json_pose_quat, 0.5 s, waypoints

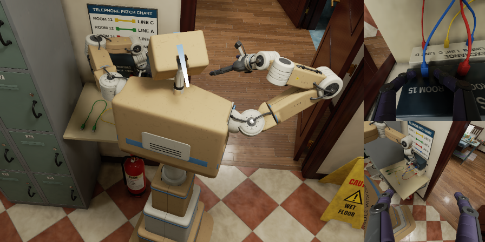R 249 -126 587, 48 64 -60, 84 -53 12, 126, tips 0 -74 146, 0 74 147. L 487 352 188, 39 6 -92, -18 98 -1, 36, tips 0 28 146, 0 -25 146. Base. Camera -798 -248 1383, 64 18 -74, 32 -95 4
{"right": {"position": [0.249, -0.126, 0.587], "rotation": [0.169, -0.771, -0.456, -0.412], "gripper": 0.126, "thumb": [0.000, -0.074, 0.146], "index": [0.000, 0.074, 0.147]}, "left": {"position": [0.487, 0.352, 0.188], "rotation": [0.199, -0.089, 0.976, 0.015], "gripper": 0.036, "thumb": [0.000, 0.028, 0.146], "index": [0.000, -0.025, 0.146]}, "base": [0.000, 0.000, 0.000]}

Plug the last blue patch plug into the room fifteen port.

{"right": {"position": [0.248, -0.126, 0.587]}, "left": {"position": [0.476, 0.350, 0.187], "rotation": [0.201, -0.120, 0.972, 0.023], "thumb": [0.000, 0.027, 0.146]}}
